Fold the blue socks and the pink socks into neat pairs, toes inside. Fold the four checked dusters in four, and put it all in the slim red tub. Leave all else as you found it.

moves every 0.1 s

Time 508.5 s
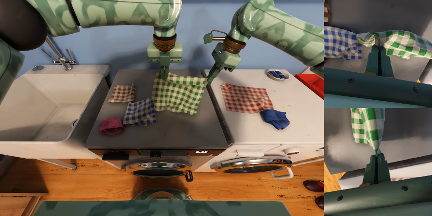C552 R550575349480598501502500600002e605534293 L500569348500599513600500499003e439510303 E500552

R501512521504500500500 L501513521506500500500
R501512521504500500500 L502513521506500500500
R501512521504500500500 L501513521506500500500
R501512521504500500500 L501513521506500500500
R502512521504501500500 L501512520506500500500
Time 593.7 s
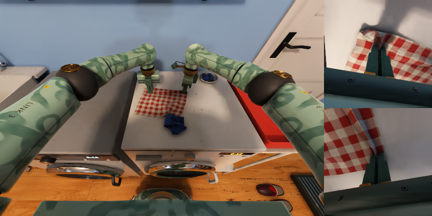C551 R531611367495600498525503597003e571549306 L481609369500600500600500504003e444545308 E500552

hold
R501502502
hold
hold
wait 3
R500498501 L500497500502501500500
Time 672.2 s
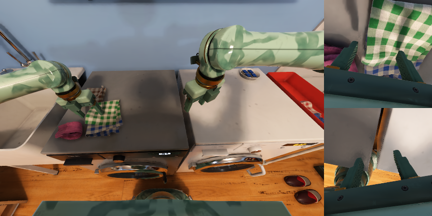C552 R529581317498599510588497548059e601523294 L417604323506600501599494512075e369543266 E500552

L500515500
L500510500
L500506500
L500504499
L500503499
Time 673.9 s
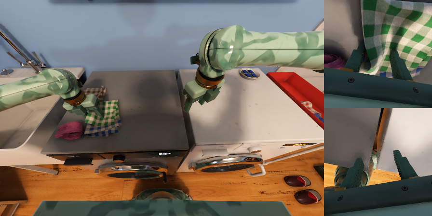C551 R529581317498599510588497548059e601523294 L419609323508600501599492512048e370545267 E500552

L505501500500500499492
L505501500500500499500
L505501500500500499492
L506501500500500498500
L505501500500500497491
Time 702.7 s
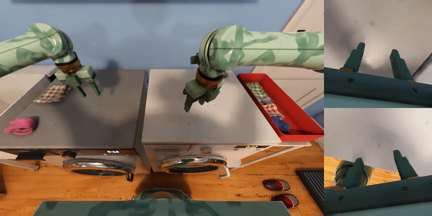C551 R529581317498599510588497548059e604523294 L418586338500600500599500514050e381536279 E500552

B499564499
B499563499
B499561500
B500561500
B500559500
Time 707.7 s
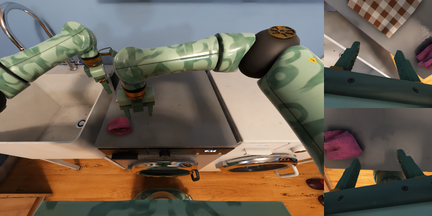C552 R475591313495600501597505523072e551526307 L432588353500600503543503410068e391544292 E500552

R474505497499503501500 L506500507501517501505
R474505497499504502500 L507501507500517500500
R474505497499504502503 L507501506500517500500
R477504498499503501500 L506500505501515500500
R481503498499503501500 L505500505501513500500
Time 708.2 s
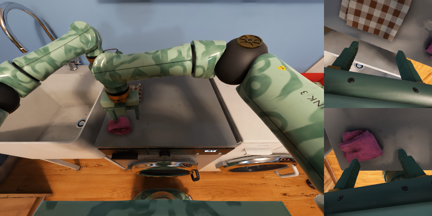C552 R462594312493600499598507516075e539529305 L435588356500600504514503401073e396546295 E500552

R486502498 L504500503501510500500
R491501499500501501500 L503500502501506500500
L501499501500503500500
hold
R500500499500500500500
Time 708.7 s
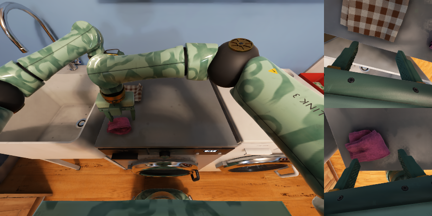C552 R459595311492600499599508515075e535530304 L436588358501600504506504400073e397547296 E500552

hold
hold
R499503499500496501500
R498507499500492501500
R498511499500490501500
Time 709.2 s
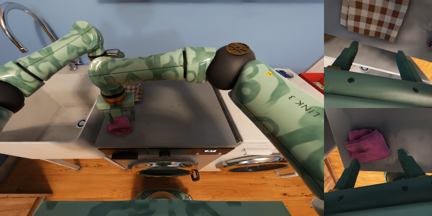C552 R458597311491600498597509522075e534532304 L436588358500600504506504400073e397547296 E500552

R498513499500490501500
R499513500500494501500
R500512500
R500512500
R500512499
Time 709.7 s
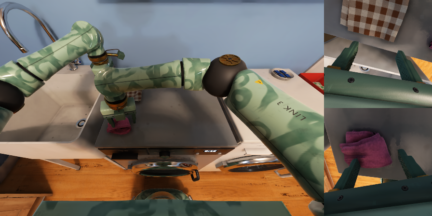C552 R458604311491600497595510529075e534538304 L436588358500600504506504400073e397547296 E500552

R500512499
R500511499
R500510500
R500509500
R500506500
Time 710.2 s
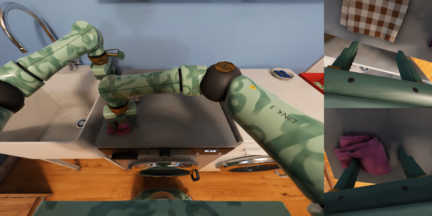C552 R458610311491600497595510529075e534541304 L436588358500600504506504400073e397547296 E500552

R500504500
hold
hold
hold
R501502499
R501503499
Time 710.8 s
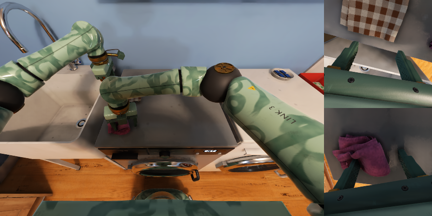C552 R458610311490599497595510529075e534542304 L436588358500600504506504400073e397547296 E500552

R500503500
hold
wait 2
R498502499500500500490
R496502498499500501480
R495502498
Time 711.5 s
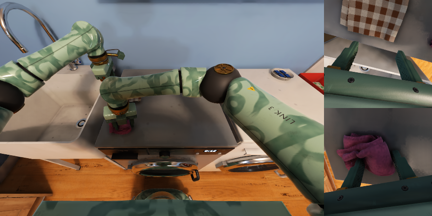C551 R456610311488599497595512529055e534543304 L436588358500600504506504400073e397547296 E500552

R496502498499500501490
R495502497499500502500
R495503498499500502490
R494502497499500502500
R495502497499500502490
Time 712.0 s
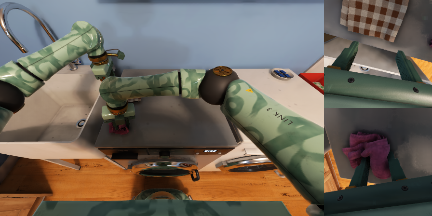C551 R454610310485599495594516529035e533544303 L436588358500600504506504400073e397547296 E500552

R495502497499500502490
R496503498499500502493
R496503498499500502500
R496503498499500502494
R496503498499500502500
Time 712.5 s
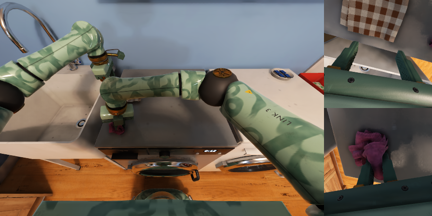C551 R451610309479598494593522529016e534546303 L436588358500600504506504400073e397547296 E500552

R497503498500500501493
R497503498500500501500
R497504498499500501494
hold
R499504499500500500495
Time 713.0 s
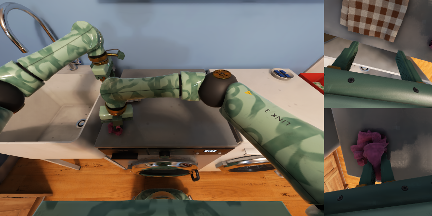C551 R450610309477597493593524529011e534546303 L436588358500600504506504400073e397547296 E500552

R500504499500500499495
R500504499500500499495
hold
hold
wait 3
R500500499
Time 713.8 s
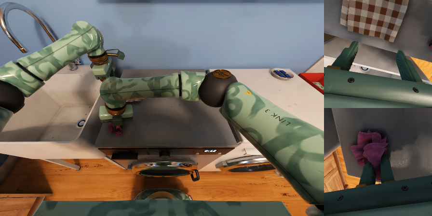C551 R450610309477597494593524529010e534546303 L436588358500600504506504400073e397547296 E500552

R500497498
R500492498
R500488499
R500485499
R500485499
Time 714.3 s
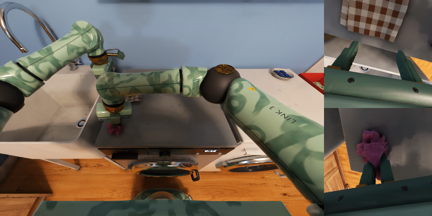C552 R450604309477597494593524528010e534543303 L436588358500600504506504400073e397546296 E500552

R502485500
R504484500
R507483500500500499500
R511482501
R513482501500500498500
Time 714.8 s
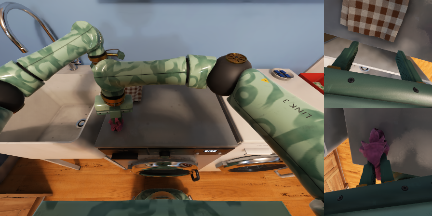C552 R454596309478597494593522528010e537537305 L436588358501600504506504400073e397547296 E500552

R513482501
R511484500500499498500
R509487500
R506490500500500499500
R505493500
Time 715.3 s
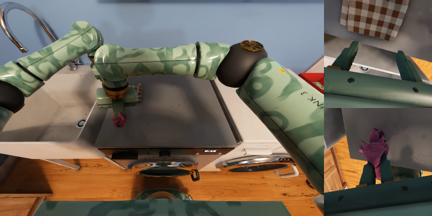C552 R458589310481598494594520529010e541532306 L436588358500600504506504400073e397547296 E500552

hold
R501499500
hold
hold
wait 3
R508498500 L502501499
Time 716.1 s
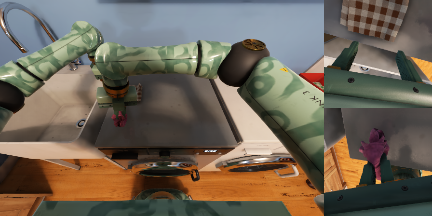C552 R459588310481598494594520529010e541531306 L436588358500600504506504400073e397547296 E500552

R517497501501500499500 L505503498
R527496503 L508505497
R533495504500500498500 L509506497
R536495505500500498500 L510506497
R536495504 L510506497
